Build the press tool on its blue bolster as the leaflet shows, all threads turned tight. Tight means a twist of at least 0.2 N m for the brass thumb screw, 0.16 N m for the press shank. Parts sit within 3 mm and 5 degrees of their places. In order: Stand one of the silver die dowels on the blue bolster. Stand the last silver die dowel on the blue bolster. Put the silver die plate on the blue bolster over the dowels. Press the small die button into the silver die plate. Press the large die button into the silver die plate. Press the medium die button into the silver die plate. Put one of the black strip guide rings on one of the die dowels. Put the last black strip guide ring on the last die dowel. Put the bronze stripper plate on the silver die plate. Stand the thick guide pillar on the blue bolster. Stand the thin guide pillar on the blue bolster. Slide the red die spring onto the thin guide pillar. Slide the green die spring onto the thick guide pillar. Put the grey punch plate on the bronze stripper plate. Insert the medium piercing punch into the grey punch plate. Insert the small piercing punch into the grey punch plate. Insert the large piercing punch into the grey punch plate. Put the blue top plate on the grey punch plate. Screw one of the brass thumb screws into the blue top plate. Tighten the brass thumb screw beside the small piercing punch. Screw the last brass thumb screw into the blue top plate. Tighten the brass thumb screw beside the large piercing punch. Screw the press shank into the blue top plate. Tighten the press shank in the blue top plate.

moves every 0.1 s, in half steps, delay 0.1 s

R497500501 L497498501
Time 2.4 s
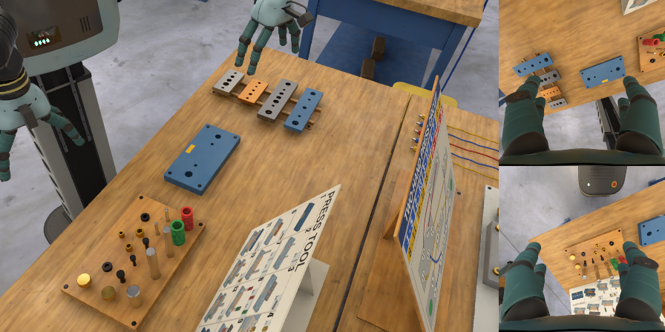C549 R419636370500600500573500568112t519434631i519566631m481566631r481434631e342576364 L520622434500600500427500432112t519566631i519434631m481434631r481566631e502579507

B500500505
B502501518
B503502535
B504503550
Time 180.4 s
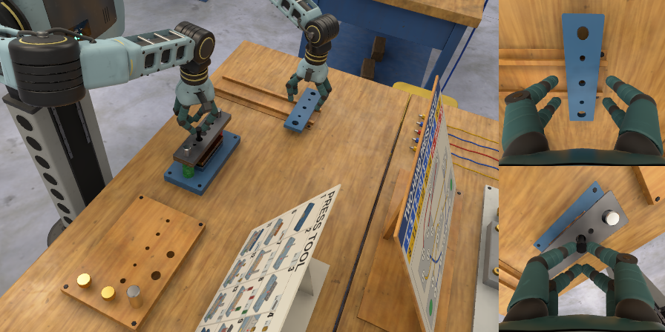C549 R481670429500600500409500459011t519486630i519513631m481506628r481494629e434595372 L557688482500600500590500457066t519541631i519459631m481459631r481541631e501613530

R496528499
R496526499
R497520501t500505498i500489495m500496498r500504498e506504506
Rt500502500i500496499m500499500r500501500
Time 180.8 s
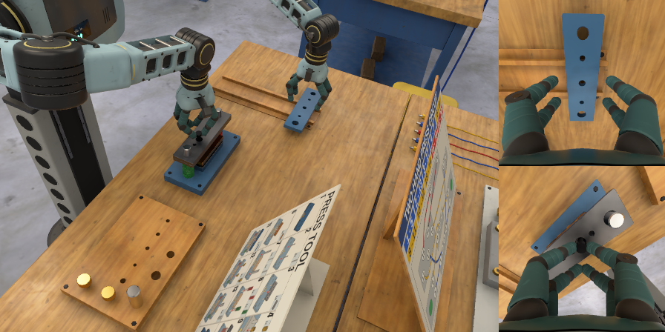C549 R481674429499600500409500459011t519486630i519513631m481506628r481494629e434597373 L557688482500600500590500457066t519541631i519459631m481459631r481541631e501613530

Rt500499500i500501500m500501500r500499500
Rt500497500i500504500m500503500r500497500
Rt500495500i500505500m500505500r500495500
Rt500494500i500506500m500510501r500490501
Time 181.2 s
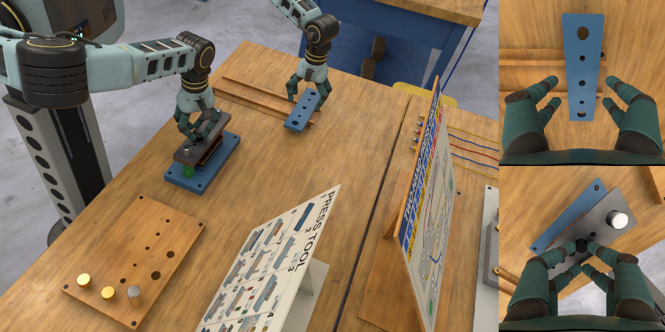C549 R481675429499600500409500459015t519484631i519515631m481508629r481492629e435596373 L557688482500600500590500457066t519541631i519459631m481459631r481541631e501613530

Rt500497500i500504500m500510502r500490502
Rm500508502r500492502
Rm500505501r500495501
hold
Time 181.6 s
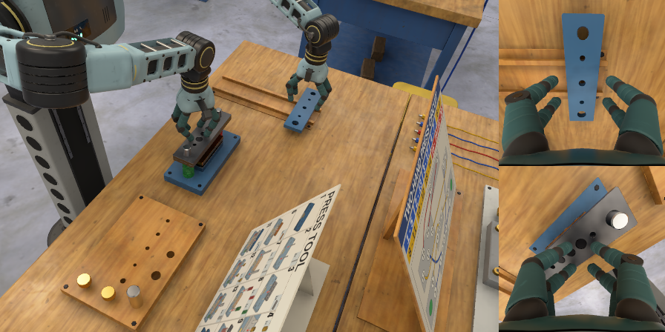C549 R481675429500600500409500459025t519479631i519520631m481517630r481483630e435596373 L557688482500600500590500457066t519541631i519459631m481459631r481541631e501613530

hold
R496486499 L496508499
R495472494500498500500m500501500 L496518499
R487456481500490500500 L496534499
R477448459500478500500t500494500i500506500m500506500r500494500 L497544501
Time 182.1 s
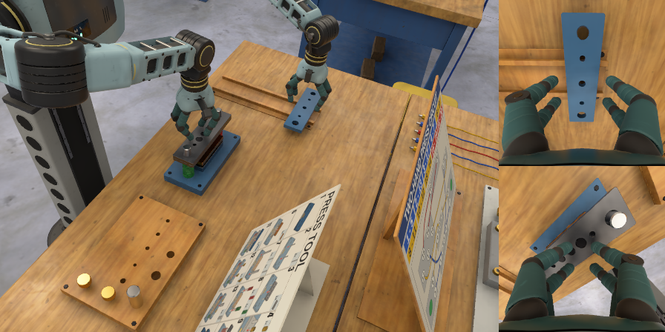C549 R481674429500600500409500459025t519479631i519520631m481520631r481480631e434596373 L557689482500600500590500457066t519541631i519459631m481459631r481541631e501614530

R459454429500458500500 L496542501
R445468401500442500500 L496532499t500495500i500506500m500506500r500494500
R434486383500430500500t500499500 L496518499t500488500i500512500m500512500r500488500
R428500373500424500500 Li500512500m500512500r500488500
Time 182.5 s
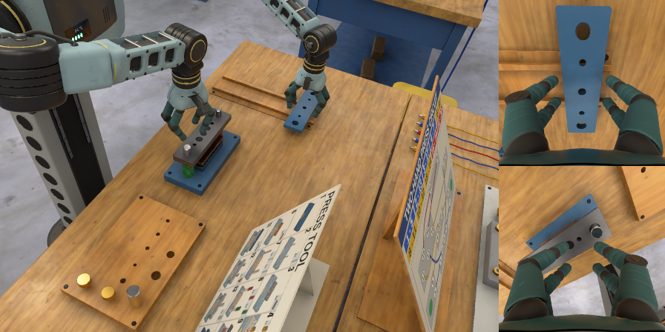C549 R477667421500600500417500444035t519474631i519525631m481525631r481475631e427593365 L557696482500600500590500457064t519540631i519460631m481460631r481540631e501617528

R425514370499422502500 Li500507500m500507500r500493500
R425522370497422501500e380526436 Lt500490498i500516497m500517497r500483497
R425528370497422501500e378528448 Lt500478494i500534489m500534489r500466489
R425530370497422501500e375530457 Lt500469488i500546479m500546479r500454479
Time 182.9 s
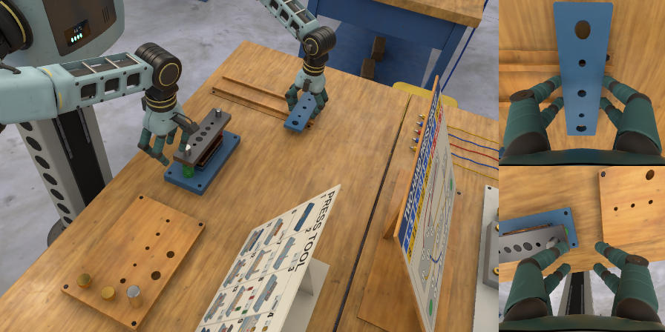C549 R467668401500600501446501416036t519474631i519526631m481526631r481474631e409596353 L557697482500600500590500457051t519534632i519466631m481466631r481534631e501617528

R425532370499422502500e374534467 Lt500470489i500545480
R425532370499422502500
R425532370499422502500 Lr500456480
R425532370497422501500 L496496501
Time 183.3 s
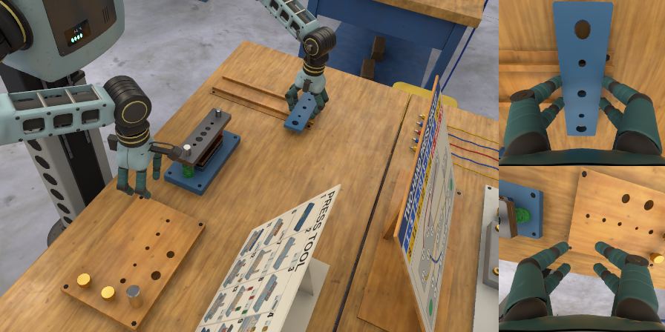C549 R456673381500600501485501401036t519474631i519526631m481526631r481474631e389601346 L557697482500600500590500457049t519533630i519467631m481467631r481533631e501618528

R423532369497422501500 L496488501
R423532369498422499500 L496476501
R423530369498422499500 L489458495
R422530371497422501500 L479440487
